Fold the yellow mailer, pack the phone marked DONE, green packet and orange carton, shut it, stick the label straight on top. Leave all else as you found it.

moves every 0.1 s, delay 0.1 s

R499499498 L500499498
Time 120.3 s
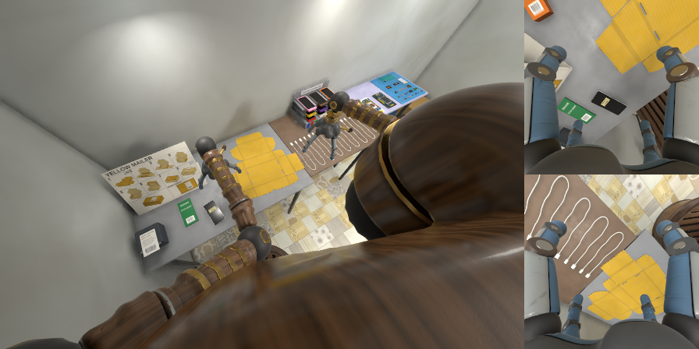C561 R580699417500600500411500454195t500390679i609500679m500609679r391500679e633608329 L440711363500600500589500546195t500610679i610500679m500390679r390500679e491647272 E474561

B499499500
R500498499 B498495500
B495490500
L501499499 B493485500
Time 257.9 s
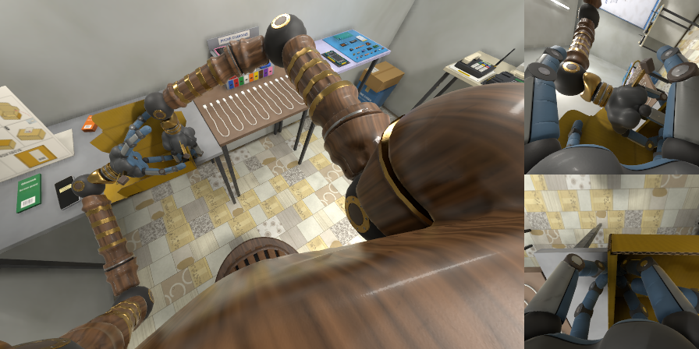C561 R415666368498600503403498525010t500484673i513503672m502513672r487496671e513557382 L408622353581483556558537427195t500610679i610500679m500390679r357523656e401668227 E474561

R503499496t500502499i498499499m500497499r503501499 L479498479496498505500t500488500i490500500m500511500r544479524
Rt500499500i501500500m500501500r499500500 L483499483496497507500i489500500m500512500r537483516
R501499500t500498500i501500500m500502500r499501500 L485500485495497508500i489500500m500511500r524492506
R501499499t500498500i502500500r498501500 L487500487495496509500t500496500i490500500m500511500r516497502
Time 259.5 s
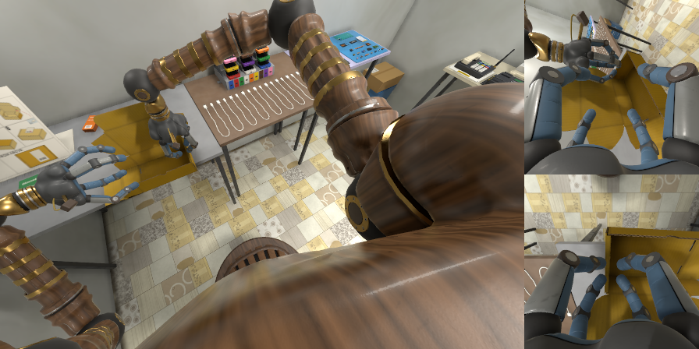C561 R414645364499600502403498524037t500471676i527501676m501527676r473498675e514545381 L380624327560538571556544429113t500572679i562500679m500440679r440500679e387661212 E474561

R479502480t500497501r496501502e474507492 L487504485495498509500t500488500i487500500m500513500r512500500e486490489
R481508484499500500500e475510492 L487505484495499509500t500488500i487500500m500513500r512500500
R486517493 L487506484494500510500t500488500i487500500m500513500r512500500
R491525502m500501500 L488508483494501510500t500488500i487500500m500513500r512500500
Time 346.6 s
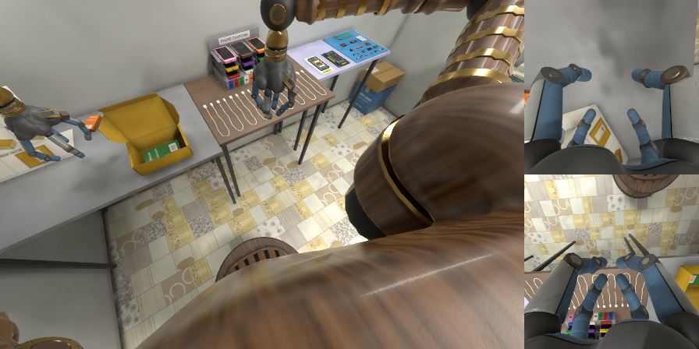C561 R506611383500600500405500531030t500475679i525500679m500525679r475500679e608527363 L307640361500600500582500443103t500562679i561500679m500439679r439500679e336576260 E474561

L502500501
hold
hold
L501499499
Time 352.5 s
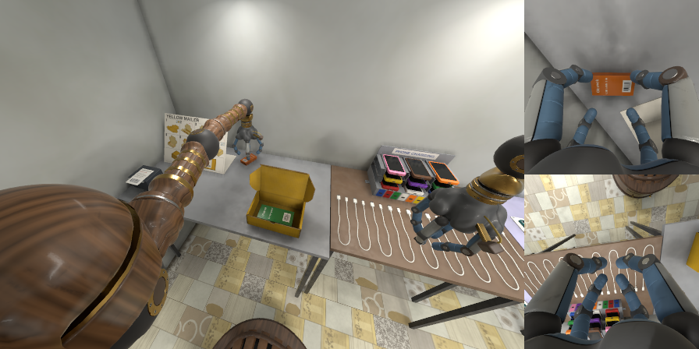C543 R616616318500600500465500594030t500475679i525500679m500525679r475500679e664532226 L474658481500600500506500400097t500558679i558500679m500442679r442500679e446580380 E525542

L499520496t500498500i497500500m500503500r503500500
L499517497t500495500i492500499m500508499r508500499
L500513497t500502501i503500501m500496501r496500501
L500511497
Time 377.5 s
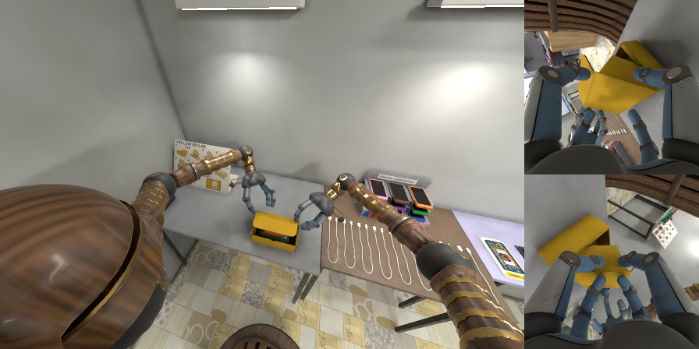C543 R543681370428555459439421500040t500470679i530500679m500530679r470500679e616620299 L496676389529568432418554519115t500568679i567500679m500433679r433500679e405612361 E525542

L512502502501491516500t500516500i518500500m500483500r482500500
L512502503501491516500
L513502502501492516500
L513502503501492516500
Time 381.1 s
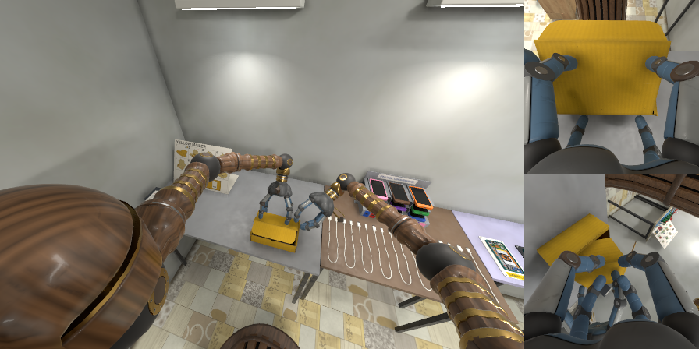C543 R542681370428555459439421500040t500470679i530500679m500530679r471500679e616620299 L514691387484576437418454466159t500590679i590500679m500411679r410500679e444601375 E525542

R498476495498507499500i494500500r505500500
R496481492497512497500t500506500i494500500m500495500r506500500e520500484 Li499500500
R495491490496516497500t500506500i494500500m500495500r506500500e522505478
R494496489495517497500t500506500i494500500m500495500r506500500
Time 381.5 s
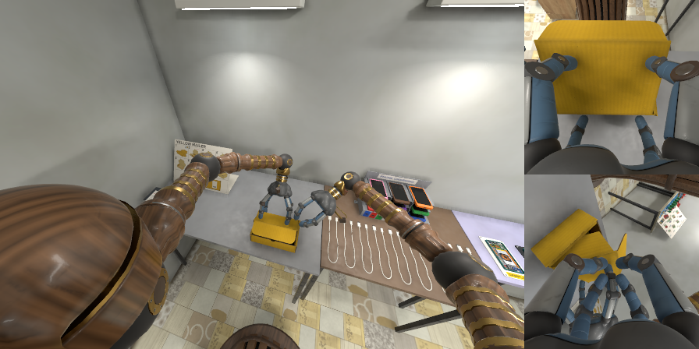C543 R541674368424557467437423512028t500477679i523500679m500525679r476500679e623620293 L514691387484576437418454466159t500590679i590500679m500411679r410500679e444601375 E525542

R494497490495517497500t500506500i494500500m500495500r506500500
R493496490496517497500t500506500i494500500m500495500r506500500
R493496490496518496500t500506500i494500500m500495500r506500500
R493496490495518496500i494500499m500495499r506500499e515502478
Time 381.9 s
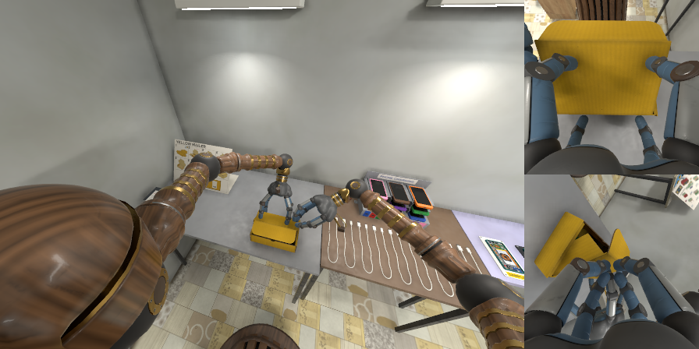C543 R537672365421559484439428534015t500484679i517500680m500519679r483500680e632624281 L514691387484576437418454466159t500590679i589500679m500411679r410500679e444601375 E525542

R494496490495517497500m500494499e514500480 Li500500499
R494496490495517497500t500502499m500498499e513500481
R493496490495517497500t500505497i493500496m500495497r506500496e512499483
R492496490496517497500t500501500i499500500m500498501r501500500e511496485
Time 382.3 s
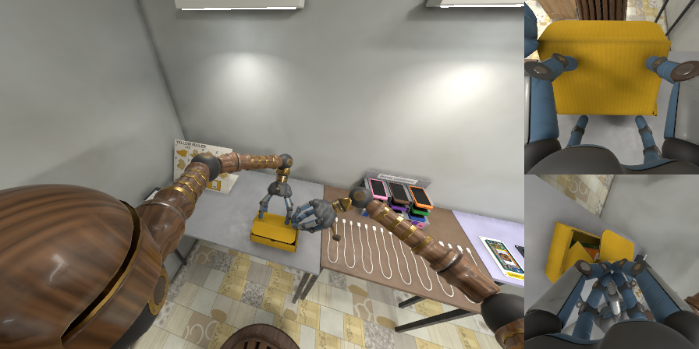C543 R535671362423563501447435555007t500488679i513500679m500514678r487500679e639624271 L514691387484576437418454466159t500590679i589500678m500411679r410500679e444601375 E525542

R492496490496517496500m500498501e510495488 Li501500501
R493496490495517496500e509494491
R492497490495517496500e508493493
R492496491495518496500e506492496
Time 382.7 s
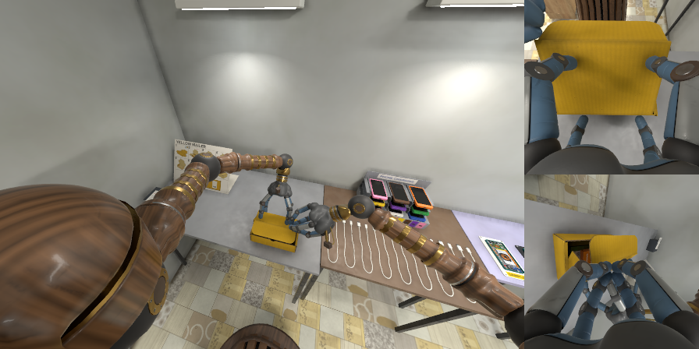C543 R532670358429569516461442572006t500488680i513500680m500513679r487500679e645621264 L514691387484576437418454466159t500590679i590500679m500411679r410500679e444601375 E525542

R492496491495518497500e504495498 Li499500500
R492496490496517497500
R492497490495517496500
R492497491495517496500
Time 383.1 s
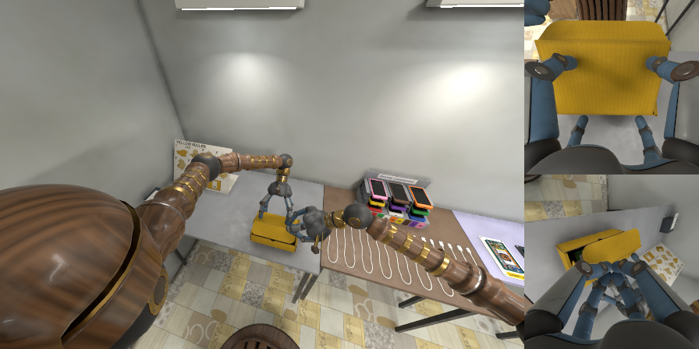C543 R529668355439574529479449584006t500488680i513500680m500513679r487500679e647619263 L514691387484576437418454466159t500590679i590500679m500411679r410500679e444601375 E525542

R491497491495517496500
R491496491495518496500
R491496491495518496500
R491496491496517496500
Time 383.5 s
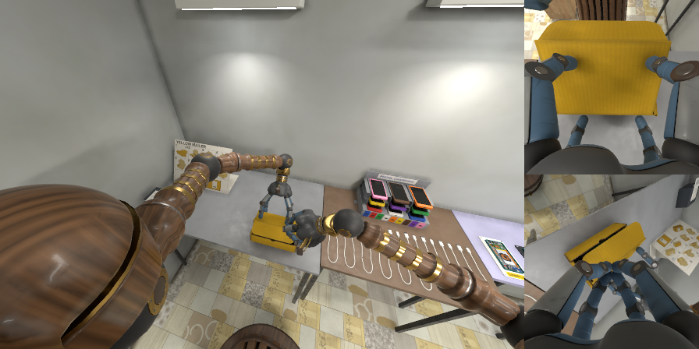C543 R526667352453580538500457590006t500488680i513500680m500513679r487500679e644623265 L514691387484576437418454466159t500590679i590500679m500411679r410500679e444601375 E525542

R490497492496517496500
R483504493496514497500e478510522
R476511495497510497500
R473517499499505499500
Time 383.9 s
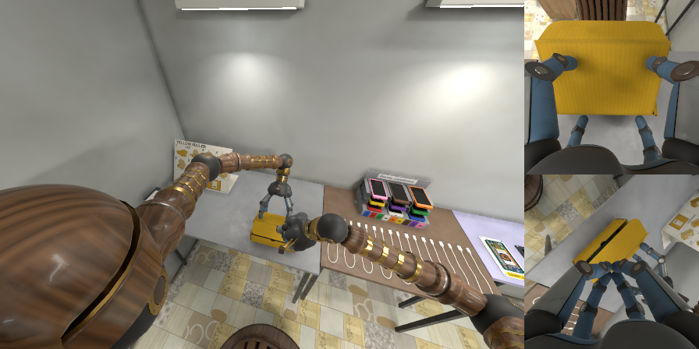C543 R520668349466584542518462591006t500488680i513500680m500513679r487500679e636628272 L514691387484576437418454466159t500590679i590500679m500411679r410500679e444601375 E525542

R474520501501502500500
R485518502502502501500
R496514502503503502500
R501508500
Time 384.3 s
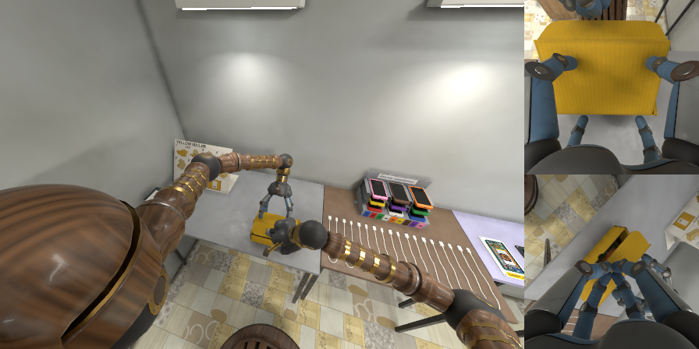C543 R512676350468584545523461589006t500488680i513500680m500513679r487500679e627635276 L514691387484576437418454466159t500590679i590500679m500411679r410500679e445601375 E525542

hold
hold
hold
hold
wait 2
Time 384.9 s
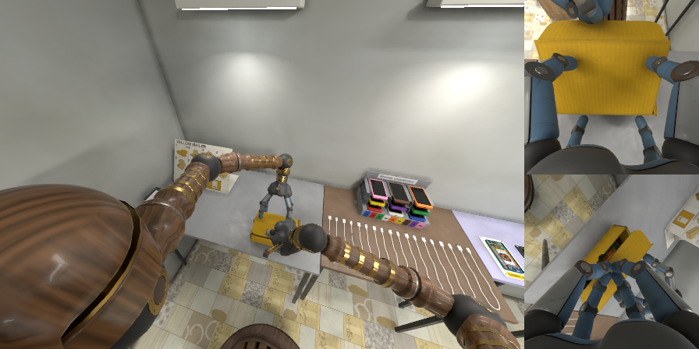C543 R512678351468583546524460588006t500488680i513500680m500513679r487500679e626638273 L514691387484576437418454466159t500590679i590500679m500411679r410500679e445601375 E525542

R500498498
Re501496503
R500499499
hold
hold
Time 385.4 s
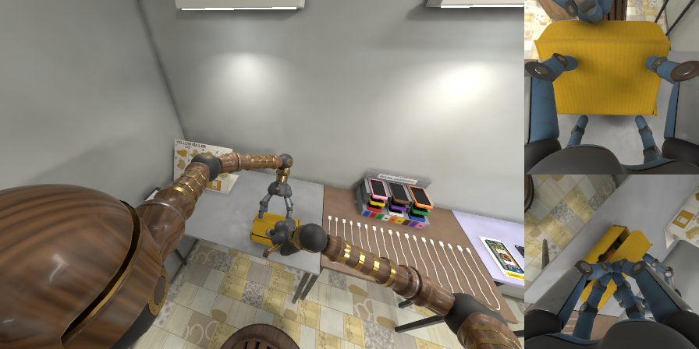C543 R512678351468583546524460588006t500488680i513500680m500513679r487500679e626637274 L514691387484576437418454466159t500590679i590500679m500411679r410500679e445601375 E525542

R502505501504505503500
R503510504509510505500
R502511505511511506500
R502510505511511505500
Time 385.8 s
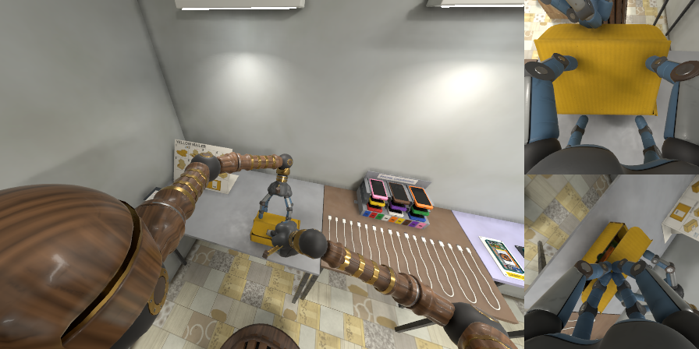C543 R512680352469578553532456584006t500488680i513500680m500513679r488500679e626642268 L514691387484576437418454466159t500590679i590500679m500411679r410500679e445601375 E525542

R503511506510511504500t500501499
R503511506510511504500
R504512504509509504500e491517474
R505513502508507503500m499499500e495512478
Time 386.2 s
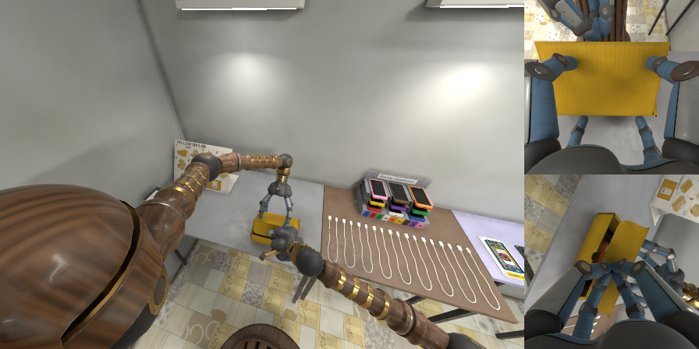C543 R513684356473567569549447570005t500487680i513500680m501512679r488500679e620654254 L514691387484576437418454466159t500590679i590500679m500411679r410500679e445601375 E525542

R506513504506504501500
R505511506504502501500
R503507505m498502501 Lm501501500r501501500
R502503503
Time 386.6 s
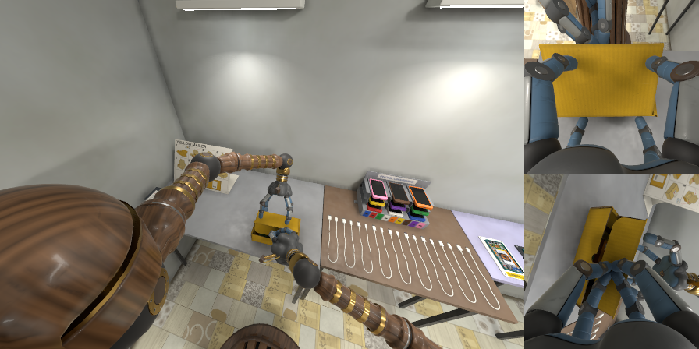C543 R515689358476559577555443561002t500487680i514499680m501509677r487499679e619658247 L514691388484576437418455465161t500590679i590500679m499409679r410499679e445601376 E525542

R502501502m497505502
Rm497505503 Lm502502500
Rm497506503
R502503500m497507504 L500501496503501500500m502503501r501502500
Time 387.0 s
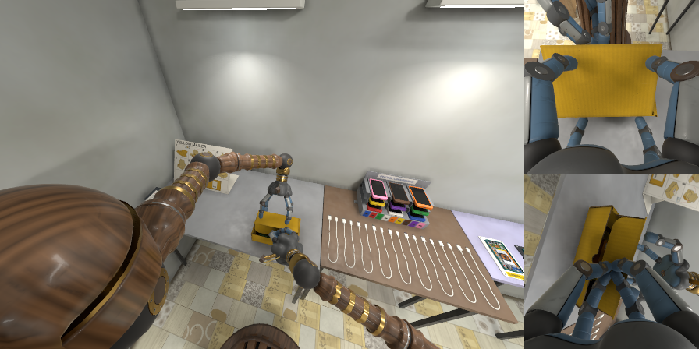C543 R515689358476559577555443560002t500487680i514499680m501508677r487499680e618658247 L514691388484577438418455465162t500590679i590500679m499409678r410499679e445601375 E525542

R502506499 L500502494506500499500m503503501
R502507498m496508504 L499503493508500498500m503503501e486494501
R502507498m496508504 L499503493508500498500e485494500
R503508498500499500500m496508504 L499503493508500498500m503503501r502501500e487496500
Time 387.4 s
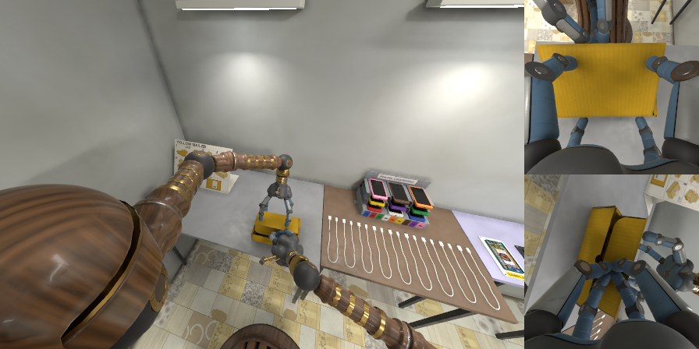C543 R515691357476558578555443560003t500487679i514499680m501509678r487500680e619658245 L514692387486583446417461460161t500590679i590500679m499409679r410500679e439599376 E525542

R503508497m496508504 L500504493508500498500e487497499
R504506498m497509505 L500504492508500498500m503504501e488497499
R503505497499499499500m497510505 L499504492508500498500
R504502493m498511505 L499504493506500499500
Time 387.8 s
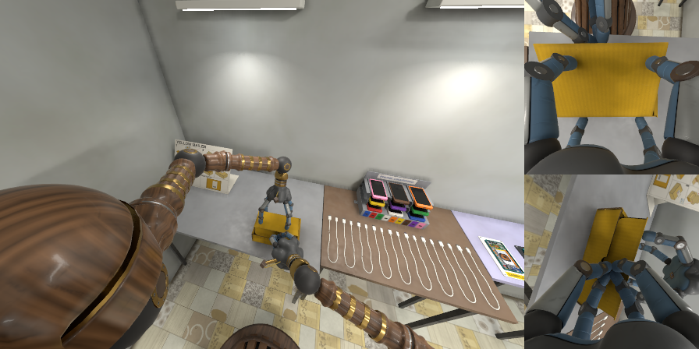C543 R516695356475558577555443561002t500487679i514500680m499509678r486500680e619658244 L514694385490590457416469455161t500590679i590500679m500410679r410500679e432597375 E525542

R506499488 Lm503504500
R507498485500500500500m499510504 L500502496502501500500
R505498485 L500502496502501500500
R502499490m502497498
